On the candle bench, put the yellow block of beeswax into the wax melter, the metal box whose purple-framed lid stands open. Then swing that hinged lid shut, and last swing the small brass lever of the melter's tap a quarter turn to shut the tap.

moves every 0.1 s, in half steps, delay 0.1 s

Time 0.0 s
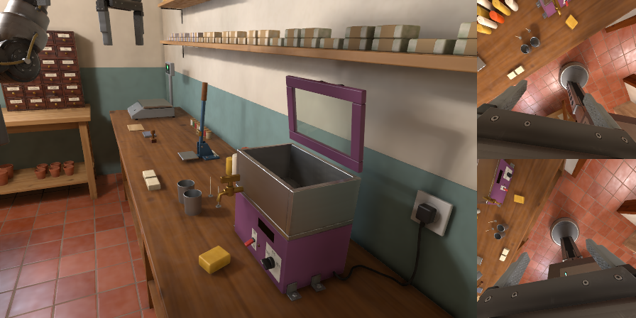C521 R411485382500600500464500407110e341425348 L426501463500600500464500407110e375434504

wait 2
L507506504499500497500
L517514511497502493500
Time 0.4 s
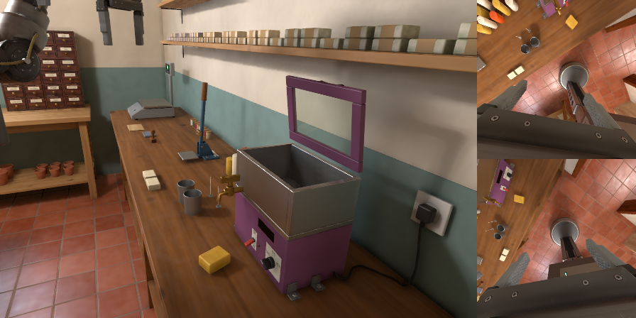C521 R411485382500600500464500407110e341425348 L426501463500600500464500407110e375434504

R500500500 L528522515495502492500
L541530521493502489500
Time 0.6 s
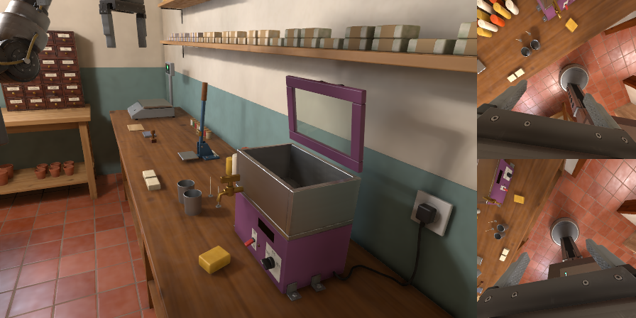C521 R411485382500600500464500407110e341425348 L429503465503600499464500407110e376436506

L553540525491502485500
L559552527490502482500
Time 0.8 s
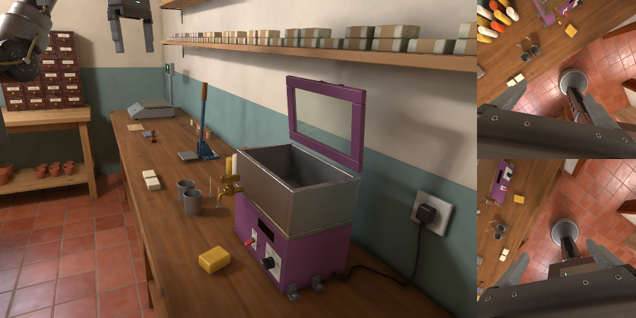C521 R411485382500600500464500407110e341425348 L434507467507600496463499407110e378439510

L567560525488500478500
L571568523485500474500e523570561
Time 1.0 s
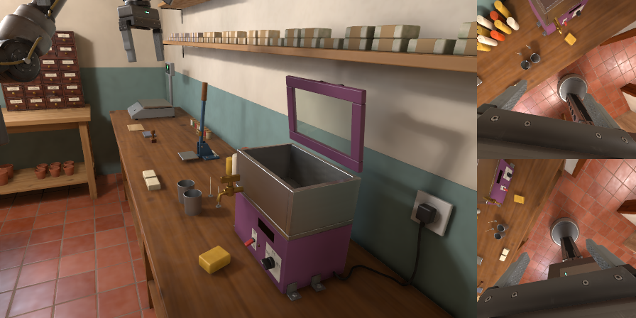C521 R411485382500600500464500407110e341425348 L440513470514599492462497407110e381444515

L576576518483498471500
L577582512483496471500
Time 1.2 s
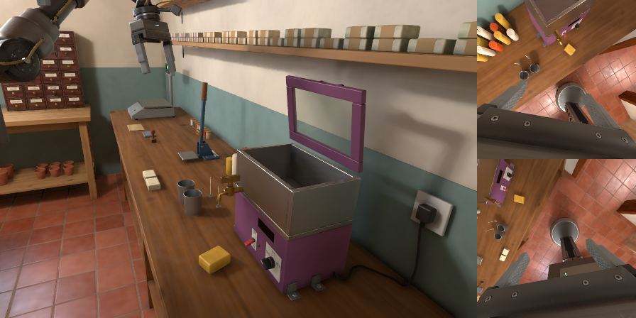C521 R411485382500600500464500407110e341425348 L448521472523596486462496408110e383452522

L577588505481494470500
L573592496479490469500e529618556
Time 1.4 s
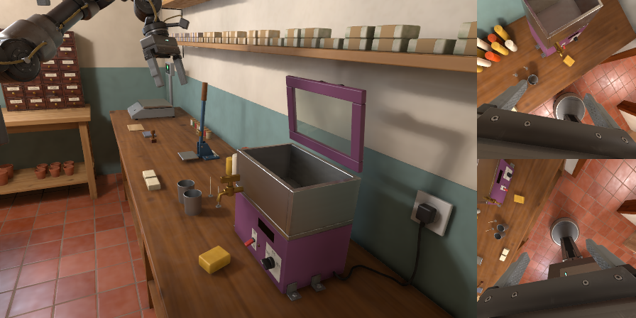C521 R411485382500600500464500407110e341425348 L456530474533592480463493407110e387462528

L567592487478486467500e527628547
L560590478477484469500e526632537
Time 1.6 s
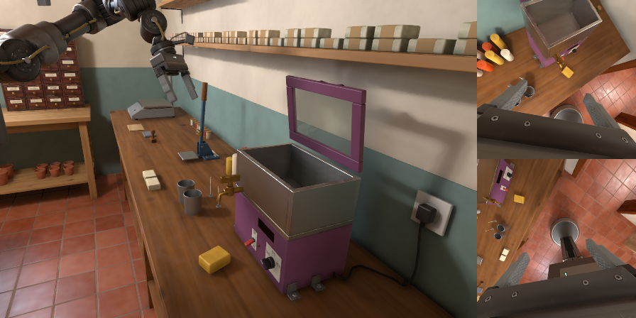C521 R411485382500600500464500407110e341425348 L464540473544586475466490407110e390474534

L553588472476480471500e524640529
L544582471477476472500
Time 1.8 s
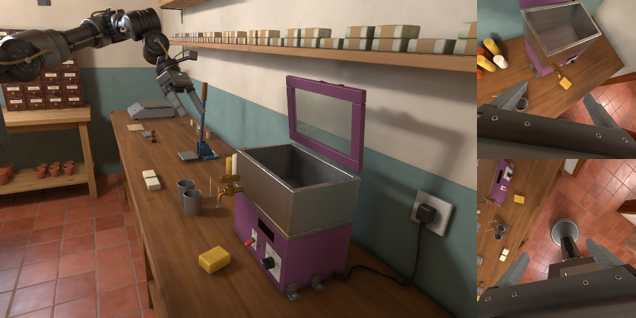C521 R411485382500600500464500407110e341425348 L471550471555578470470485406110e393488538

L536576468479474473500
L528570466480472476500e515638495
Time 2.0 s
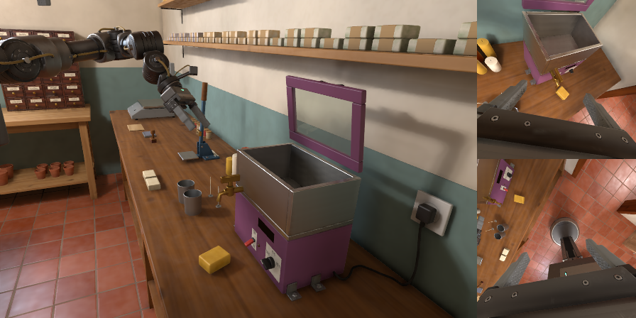C521 R411485382500600500464500407110e341425348 L475559468565570470477480405110e396503540

L518566464481470481500e516636482
L507560462483470485500e515624476
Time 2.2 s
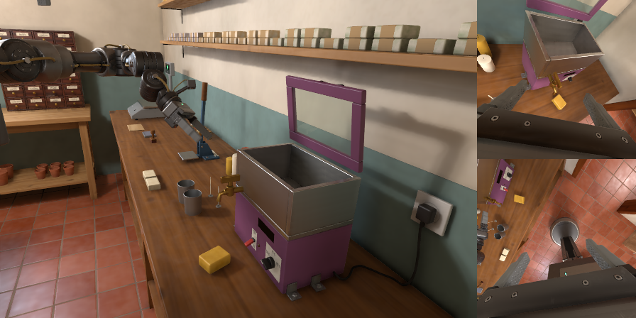C521 R411485382500600500464500407110e341425348 L478566464573562472486474404110e397517540

L500554462485470486500e510614469
L492550464486472492500e508604465
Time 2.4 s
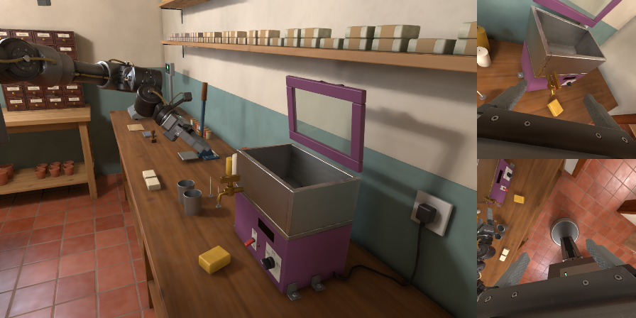C521 R411485382500600500464500407110e341425348 L478572460579557477495469405110e399531537

L486544466489474495500e507594462
L484536469490476496500e505580461
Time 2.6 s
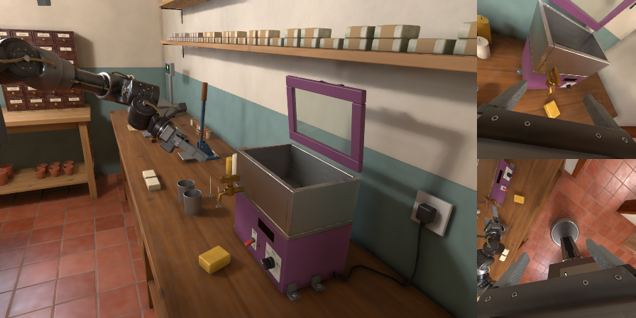C521 R411485382500600500464500407110e341425348 L477578456583554483504465407110e400542533

L480532471492480497500e500568462
L481526474494484499500e500556465
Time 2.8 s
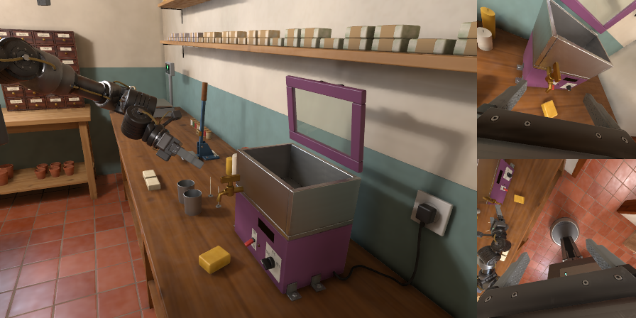C521 R411485382500600500464500407110e341425348 L475582453584552488511461408110e401551529

L482520480496486500500e500546469
L486514484497490501500e501534475
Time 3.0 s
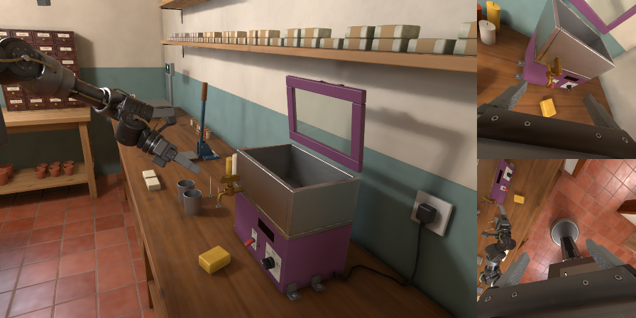C521 R411485382500600500464500407110e341425348 L473585451585552492516460410110e401557526

L490508489499494502500
L494504494500496500500
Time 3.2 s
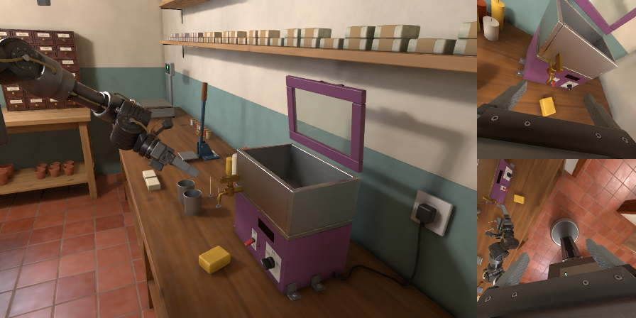C521 R411485382500600500464500407110e341425348 L472586449585552495520459411110e401561523

hold
hold
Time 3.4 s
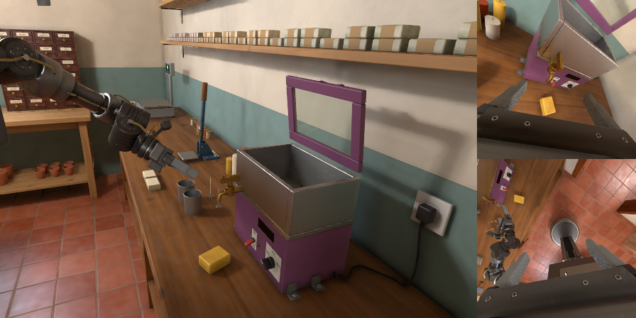C521 R411485382500600500464500407110e341425348 L471586449585552496521459411110e401563522

hold
L500500488499500502479e496500502
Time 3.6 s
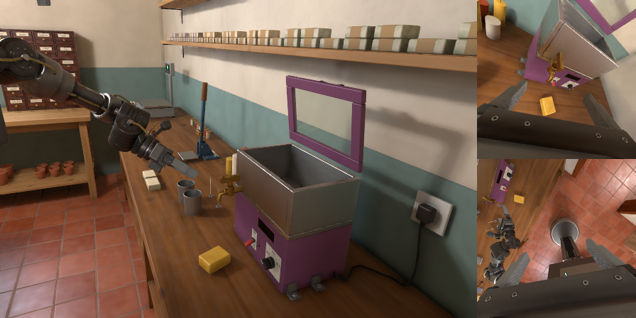C521 R411485382500600500464500407110e341425348 L471586449585552496521459411110e401563522

L502504485500498504500e493502503
L502508489501498506500e493516493
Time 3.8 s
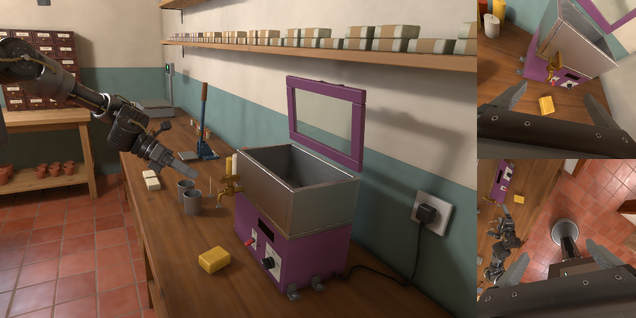C521 R411485382500600500464500407110e341425348 L472587447585553496521459411108e401563522

L503508492501498506500e491532480
L506516471503494511500e497570440
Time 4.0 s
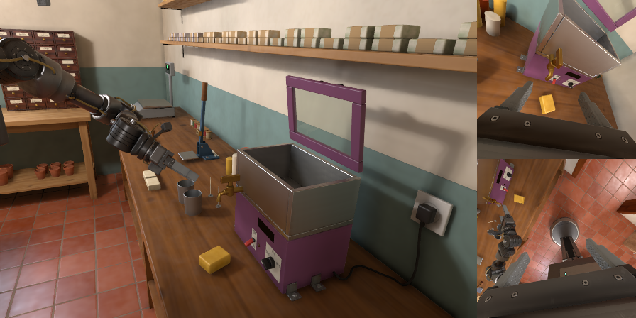C521 R411485382500600500464500407110e341425348 L472588446583555497523460411089e400564521

L508534441504488521500e515596392
L510546419504484528500e533588363
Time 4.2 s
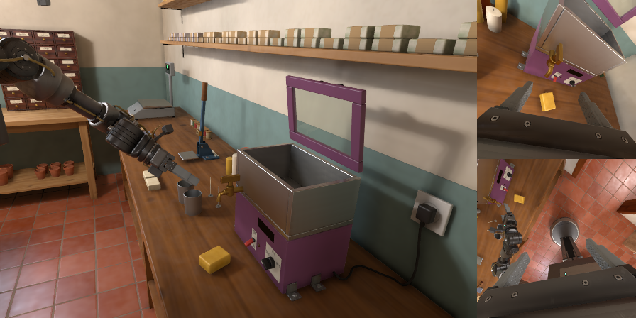C521 R411485383500600500464500407110e341425348 L472590443580559500528462412089e399571516

L512552411506484532500e541564358
L512554420505484534500
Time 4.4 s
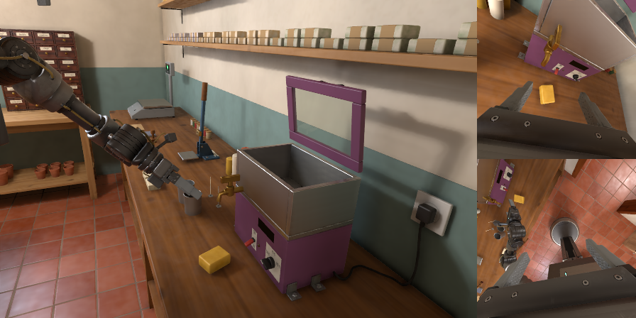C521 R411485382500600500464500407110e341425349 L473596433573568505537467413089e402582501

L511558436505482534500
L514562459505482534500
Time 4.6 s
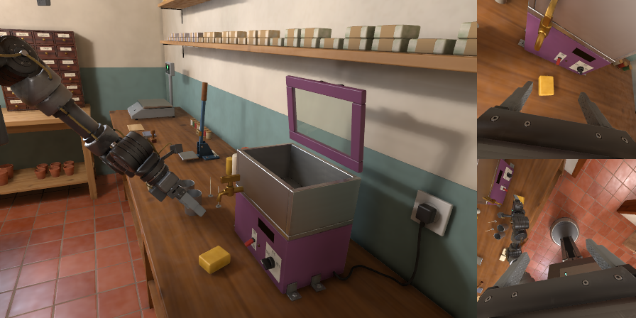C521 R411485382500600500464500407110e341425348 L475602425563577511546474415089e406587486

L518566478505484534500
L521568496505484534500
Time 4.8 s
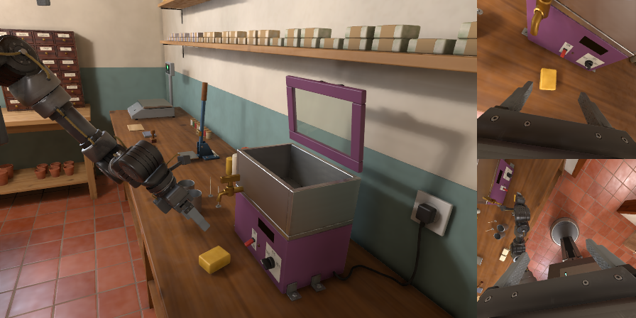C521 R411485382500600500464500407110e341425348 L476609421552584517555483418089e408590475

L523566509504484531500
L519554512503488525500
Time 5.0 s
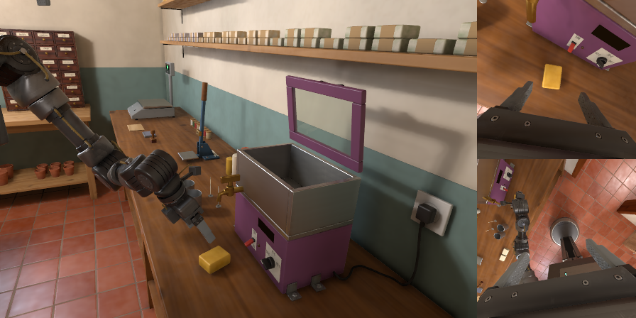C521 R411485382500600500464500407110e341425348 L479616422540589521561491421089e408591466

L511538509503492518500
L506518506502494508500
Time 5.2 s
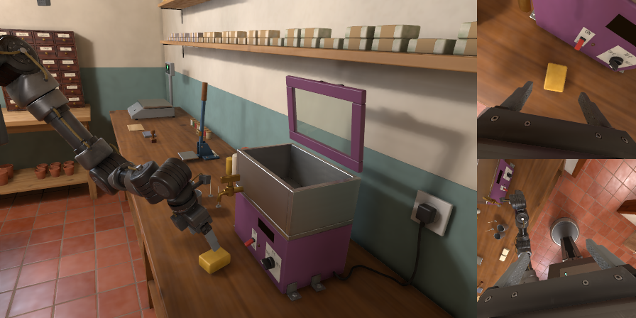C521 R411485382500600500464500407110e341425348 L481622423531592524565498424089e408592461

hold
L500500500
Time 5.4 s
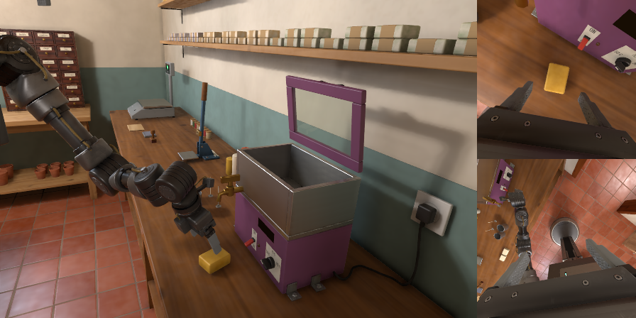C521 R411485382500600500464500407110e341425348 L481623423528593525566500425089e409591459

hold
hold
L503508502
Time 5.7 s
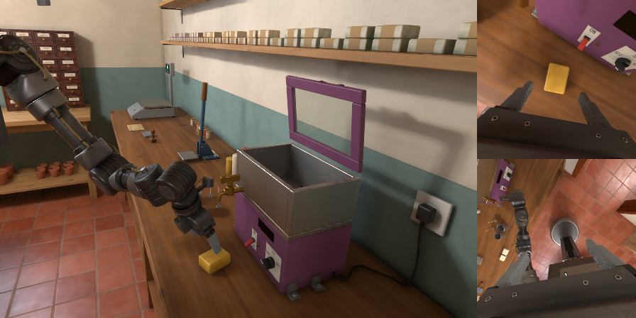C521 R411485382500600500464500407110e341425348 L481623423528593525567500425089e409591459

L507518504
L511536509
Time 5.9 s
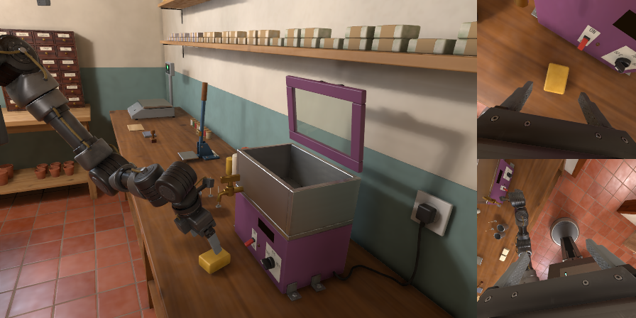C521 R411485382500600500464500407110e341425348 L482624423528593525566500425089e409591459

L518556513
L521562515
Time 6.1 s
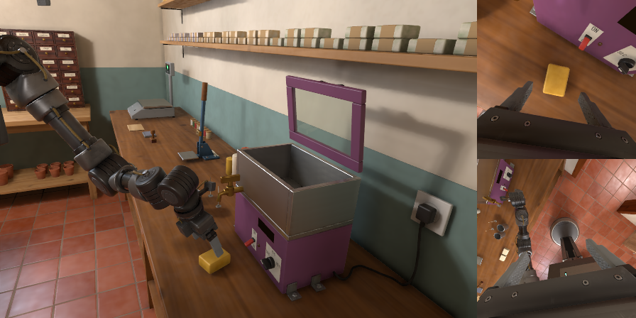C521 R411485382500600500464500407110e341425348 L483628424528593525566500425089e409592459

L519556514500500500478
L514542511
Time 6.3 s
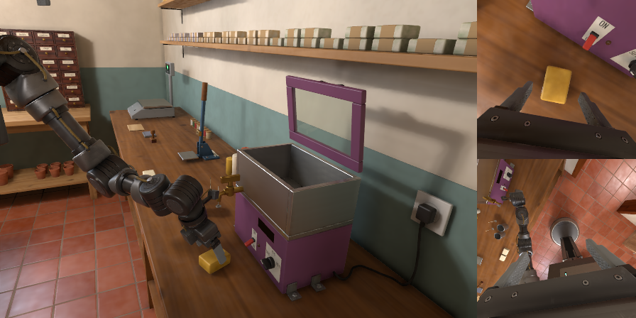C521 R411485382500600500464500407110e341425348 L485635426528593525567500425089e408592458

L507526507
L503512502
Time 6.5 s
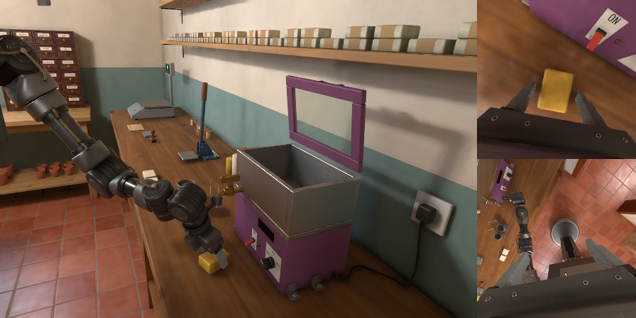C521 R411485382500600500464500407110e341425348 L487640427528593525567501425071e408592457

hold
hold
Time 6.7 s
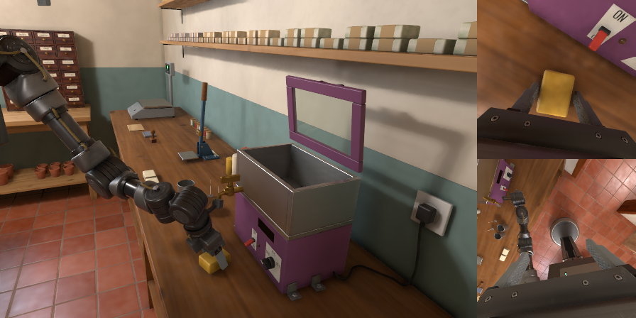C521 R411485382500600500464500407110e341425348 L487641428528593525567500425067e407592457

L500498500500500500479
hold
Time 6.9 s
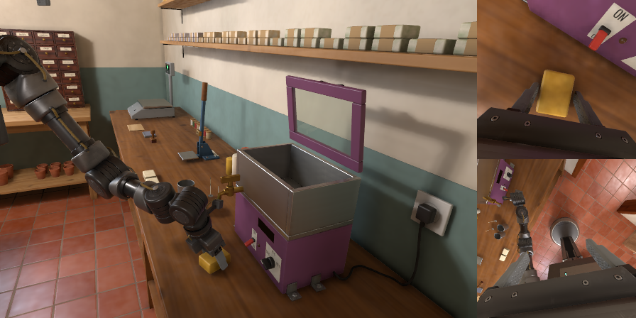C521 R411485382500600500464500407110e341425348 L487641427528593525567500425067e407592457

hold
hold
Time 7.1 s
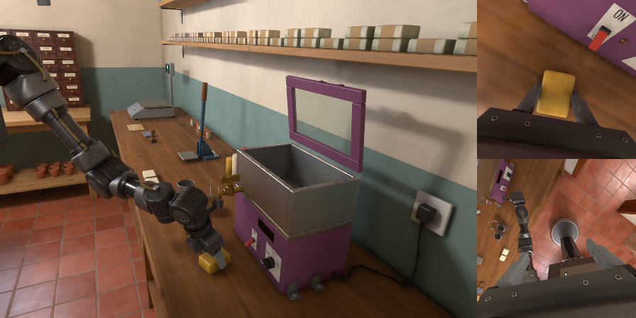C521 R411485382500600500464500407110e341425348 L487641428528593525567500425055e407592457

hold
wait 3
L505486496502502497500
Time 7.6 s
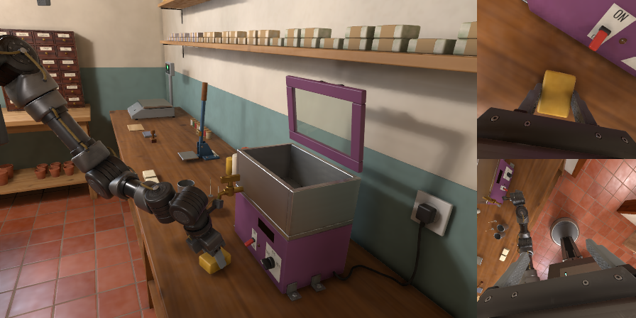C521 R411485382500600500464500407110e341425348 L487641428528593525567500425055e407592457

L511468490504504493500
L519440481507508488500
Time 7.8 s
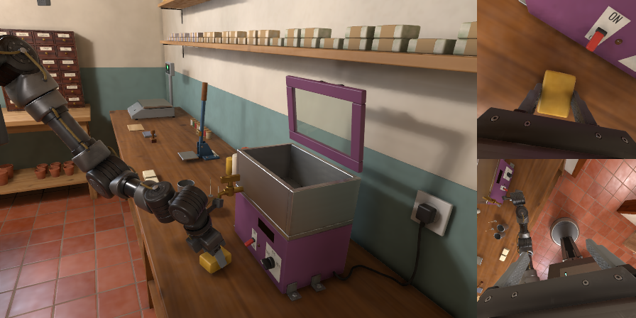C521 R411485382500600500464500407110e341425348 L488639427530592526566500425055e408592457

L526416474512512484500
L530400471517512480500
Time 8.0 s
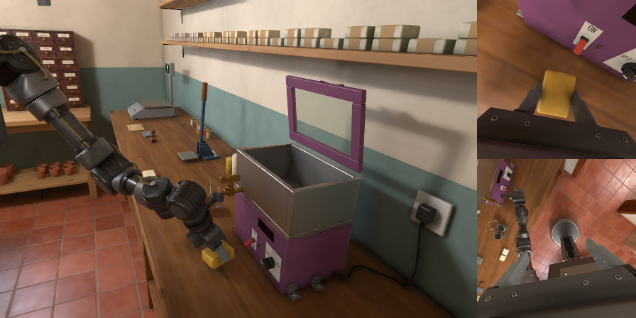C521 R411485382500600500464500407110e341425348 L490632425535589528563499422055e410590458

L530394474516512477500
L529390480517512476500
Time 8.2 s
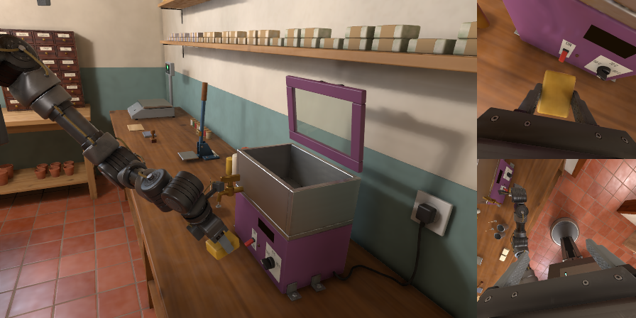C521 R411485382500600500464500407110e341425348 L493621421544584532559500420055e416586460

L526390485519512474500
L521386492518510471500
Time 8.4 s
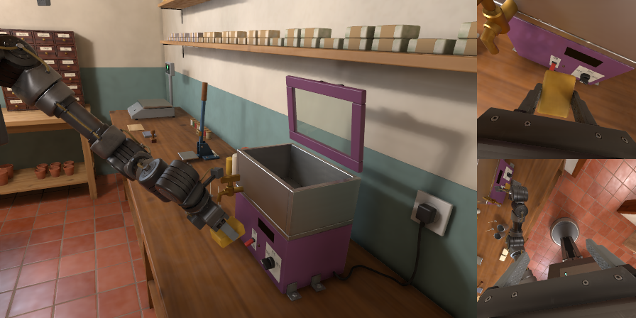C521 R411485382500600500464500407110e341425348 L496609420553577535556500417055e422580462

L521384496518508471500
L521384501518508471500
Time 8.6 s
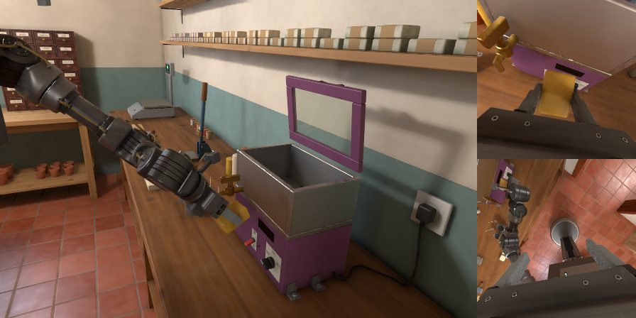C521 R411485382500600500464500407110e341425348 L499597419562569538552499415055e428573465

L521386504517508473500
L532394513512508481500
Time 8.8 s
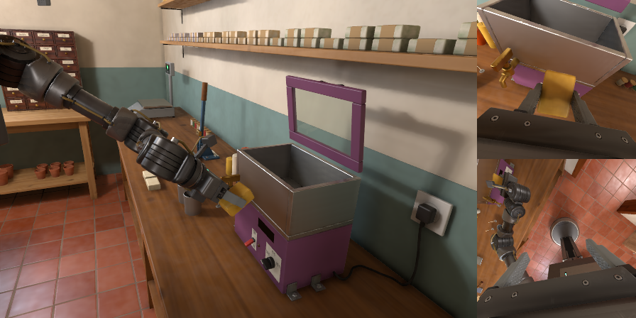C521 R411485382500600500464500407110e341425348 L501585419570559540550499413055e434566468

L545402523505508491500
L559418534499506506500
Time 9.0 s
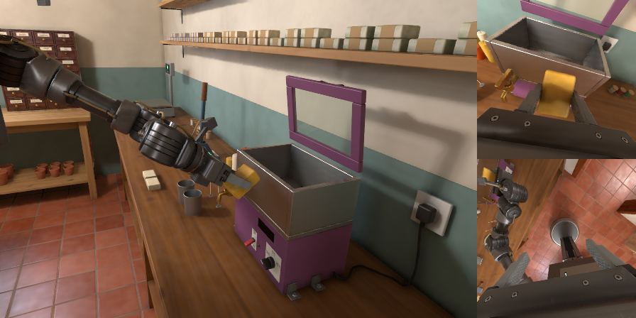C521 R411485382500600500464500407110e341425348 L505574421575553540547500412055e437559470

L569436545492504516500
L574450551487504525500
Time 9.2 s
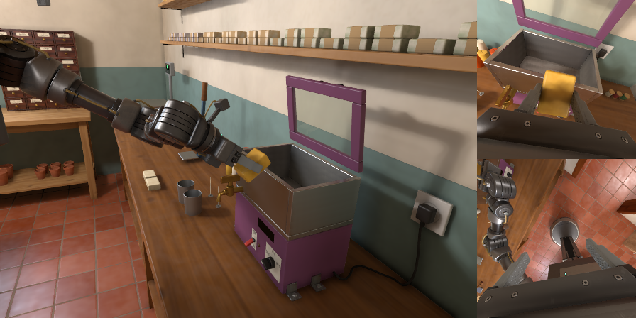C521 R411485382500600500464500407110e341425348 L512565425573557537545500411055e438558470

L576460552487504529500
L573472552486504531500
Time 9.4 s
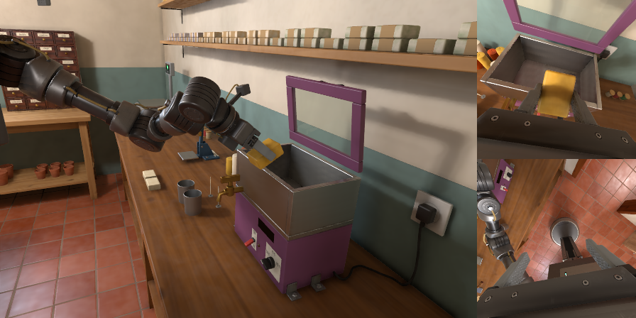C521 R411485382500600500464500407110e341425348 L520560431567566533544500410055e438559466

L566490550484504533500
L551530543484504533500
